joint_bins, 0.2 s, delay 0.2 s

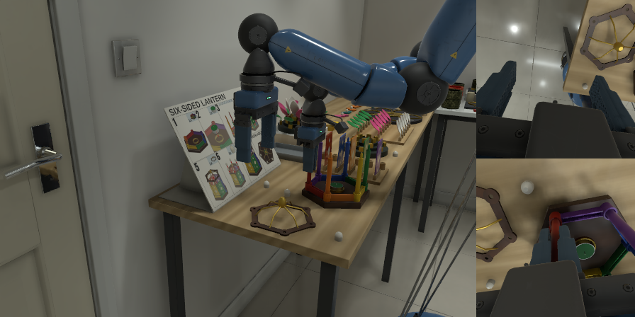R joints -38 27 56 0 -83 38, 481 96 89, 0 0 -100, 0 -100 0, 11. L joints 27 18 97 0 -114 -27, 483 418 235, 0 0 -100, 0 -100 0, 94. Torso joints 832. Base. Camera 126 1092 489, 48 -81 -34, -86 -51 0

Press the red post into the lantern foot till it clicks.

128 133 113 128 137 128 0 128 130 124 128 129 128 255 128 128 128 128
